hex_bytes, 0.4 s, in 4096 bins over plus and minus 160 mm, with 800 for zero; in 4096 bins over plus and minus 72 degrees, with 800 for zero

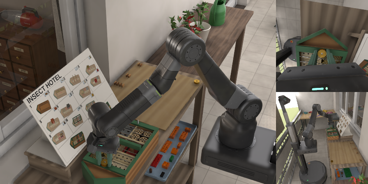R -128 1054 1033, 0 100 0, -97 0 25, 29. Base. Camera 1995, 0 58 82, 100 0 0

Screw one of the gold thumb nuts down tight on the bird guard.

7FB8027FF7F380480799A800800800
